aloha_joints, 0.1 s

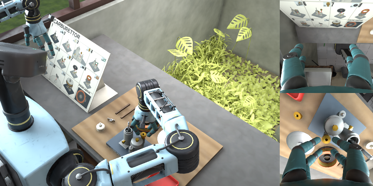R joints 99 32 -102 99 97 -81 -59, 467 -96 104, 0 0 -100, -56 83 0, 27, tips 19 -22 131, 19 22 131, -19 19 130, -19 -19 130. L joints 12 106 8 106 -69 104 -72, 371 432 274, 0 0 -100, 0 -100 0, 112, tips 19 66 131, 19 -66 131, -19 -66 131, -19 66 131. Torso joints 645. Base. Camera -143 -593 1054, 55 48 -69, 69 -73 4
[0.201, 1.843, 0.135, 1.858, -1.207, 1.810, -1.248, 1.00, 0.019, 0.066, 0.131, 0.019, -0.066, 0.131, -0.019, -0.066, 0.131, -0.019, 0.066, 0.131, 1.733, 0.567, -1.787, 1.731, 1.689, -1.420, -1.028, 0.24, 0.019, -0.022, 0.131, 0.019, 0.022, 0.131, -0.019, 0.019, 0.130, -0.019, -0.019, 0.130, 0.645, 0.000, 0.000, 0.000]

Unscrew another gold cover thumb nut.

[0.200, 1.845, 0.138, 1.857, -1.205, 1.810, -1.249, 1.00, 0.019, 0.066, 0.131, 0.019, -0.066, 0.131, -0.019, -0.066, 0.131, -0.019, 0.066, 0.131, 1.761, 0.591, -1.821, 1.734, 1.707, -1.402, -0.489, 0.24, 0.019, -0.022, 0.131, 0.019, 0.022, 0.131, -0.019, 0.021, 0.131, -0.019, -0.021, 0.131, 0.644, 0.000, 0.000, 0.000]
